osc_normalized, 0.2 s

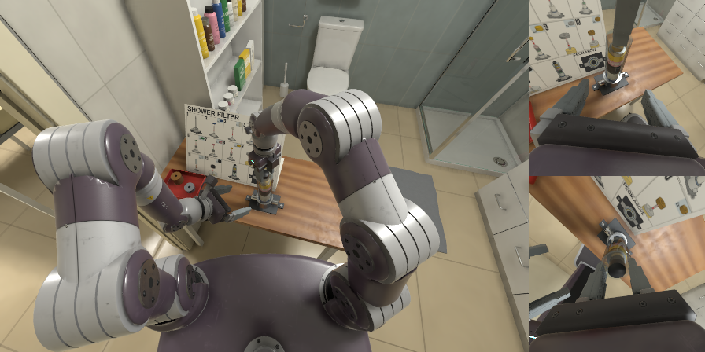R 426 -2 217, -1 0 -100, 70 -72 0, 41. L 337 89 194, 51 -61 -61, -77 -64 0, 94. Base. Head 0 56. Camera 13 0 816, 56 0 -83, 0 -100 0

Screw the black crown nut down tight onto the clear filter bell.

[0.001, 0.002, -0.001, 0.000, 0.000, 0.000, 0.13, 0.001, 0.003, 0.000, 0.000, 0.000, 0.000, -0.99, 0.000, 0.000, 0.000, 0.000, 0.000]
